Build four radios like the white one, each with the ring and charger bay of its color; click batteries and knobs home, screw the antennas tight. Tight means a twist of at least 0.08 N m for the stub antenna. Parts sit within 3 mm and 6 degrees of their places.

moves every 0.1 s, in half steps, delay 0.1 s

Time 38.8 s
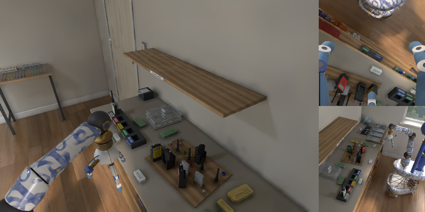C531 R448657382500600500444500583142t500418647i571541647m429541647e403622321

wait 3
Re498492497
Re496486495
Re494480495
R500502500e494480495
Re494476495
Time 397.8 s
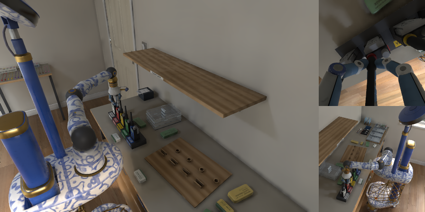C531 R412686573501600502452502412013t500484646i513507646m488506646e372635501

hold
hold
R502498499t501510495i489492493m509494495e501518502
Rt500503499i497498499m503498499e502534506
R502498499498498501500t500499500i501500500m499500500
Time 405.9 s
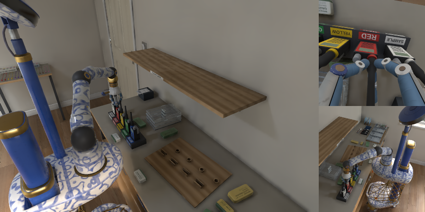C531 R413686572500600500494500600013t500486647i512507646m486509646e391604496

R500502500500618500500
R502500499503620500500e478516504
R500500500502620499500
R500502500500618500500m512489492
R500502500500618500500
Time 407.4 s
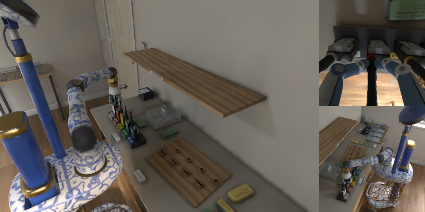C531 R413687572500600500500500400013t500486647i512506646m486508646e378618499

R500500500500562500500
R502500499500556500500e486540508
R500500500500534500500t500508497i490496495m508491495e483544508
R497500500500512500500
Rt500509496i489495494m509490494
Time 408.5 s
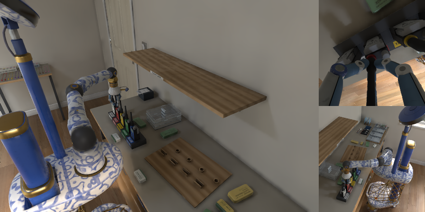C531 R413687572500600500456500410014t500485647i512507646m485508647e375626500

R500500500500488500500t500498500i501501500m498501500
R500500500500448500500t500498500i502501500m498501500
R500498500500408500500t500494500i505503500m496503500
R502498499499386498500i506503500m497502500e503490500
R501498502499380498500t500497499i504503500m499501500
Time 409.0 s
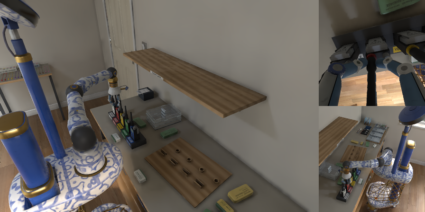C531 R412687572500600500489500401022t500481647i515509647m483510647e375626500

R501498502500378500500i502501500e504490499
R500498500498376501500
R500500497498376501500
R500500500500376500500e503486498
R502500499500378500500
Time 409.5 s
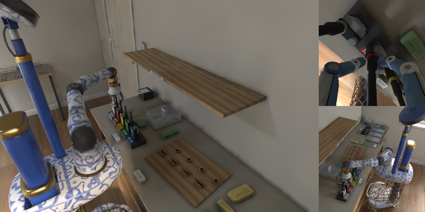C531 R412687572500600500584500446028t500478646i519511647m481511647e376623500

R500500500499378498500e506488498
R500498500500378500500
R502498499500376500500e506486498
R502498499500376500500
R500500500497376500500
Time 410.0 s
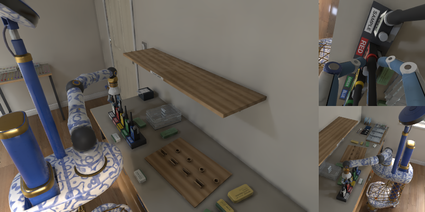C531 R413687572500600501586500551027t500478646i519511647m481511647e377619499

R500500500497378500500e512486499
R500500500500378500500
R500500500500378500500e510484497
R502498499500376500500
R502498499499376498500e513484497
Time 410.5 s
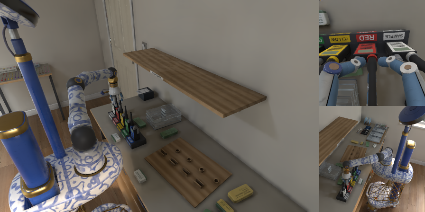C531 R413687572500600500492500600027t500478646i519511647m481511647e380614498

R500498500499378498500
R500500500499378498500e514486499
R500500500498376501500
R502500499498376501500e516486498
R502498499500378500500
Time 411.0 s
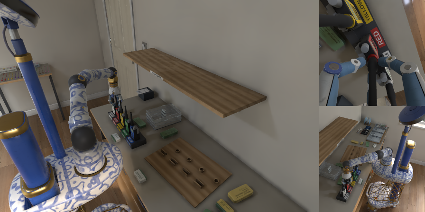C531 R413687572500600500407500536027t500478646i519511647m481511647e385610498

R500500500500378500500
R500500500500378500500e518486497
R500498500500378500500
R500500497499382498500
R502502499500404500500e551472494
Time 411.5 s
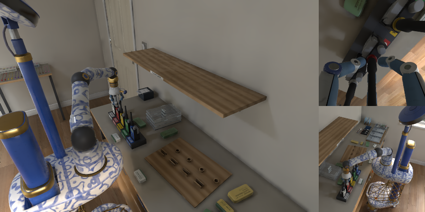C531 R413687572500600500426500433027t500478646i519511647m482511647e389606497

R502504499498428501500e587466491
R500498500500442500500e612468491
R497496500501444502500e618484492
R496494501501458502500e590498496
R497496502501480502500
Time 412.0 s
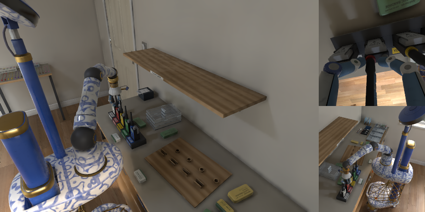C531 R413687572500600499486499401027t500478646i519511647m482511647e411599495

hold
hold
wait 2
Rt500503500i497499500m503498500
Rt500505500i496498500m505497500
Ri496498500
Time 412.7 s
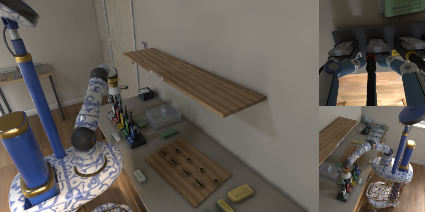C531 R413687572500600500494500400027t500479646i519511647m482510647e417600495

Rt500505500i496497500m505497500
Rt500505500i496497500m505497500
Rt500499500i496497500m501500500
Ri495498500
Rt500505498i496498498m506496497
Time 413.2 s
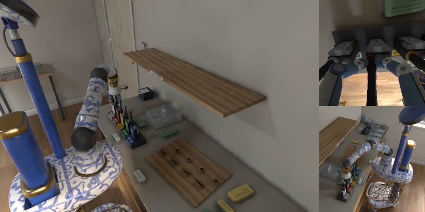C531 R413687572500600500494500400016t500483647i513507647m486508648e417600495

Rt500510497i491496495m511493495
Rt500510496i490495493m513493493
R500498500500510500500i490495494
R500498500500552500500
R500498500500594500500m511493494
R500500500500616500500
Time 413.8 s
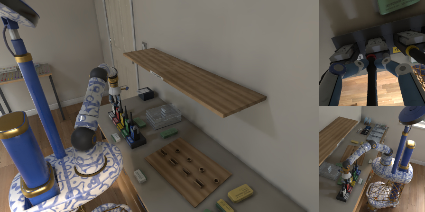C531 R413687572500600500470500405014t500485646i513507646m488508647e416600495

R500500500502620499500t500510496i488494493m513491493
R500498500502620499500t500511495i486493492m514491491
R500498500500620500500m515490491
R500500500500620500500
R499500498500618500500e471502502
